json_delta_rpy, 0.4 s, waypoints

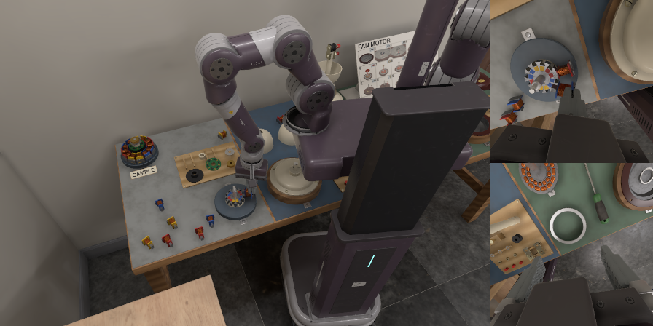R 232 -333 248, 0 0 -100, 0 -100 0, 94. L 31 348 95, 0 0 -100, -25 -97 0, 2. Base. Camera -665 402 967, 68 -3 -73, -8 -100 -3

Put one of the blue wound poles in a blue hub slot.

{"right": {"position": {"x": 0.2, "y": -0.4, "z": -0.2}}, "left": {"position": {"x": -0.6, "y": -0.5, "z": -2.7}, "rotation": {"roll": 0.0, "pitch": 0.1, "yaw": -0.2}, "grip": 0.00}, "base": {"forward": 0.1, "left": -0.1, "turn_left": 0.0}}
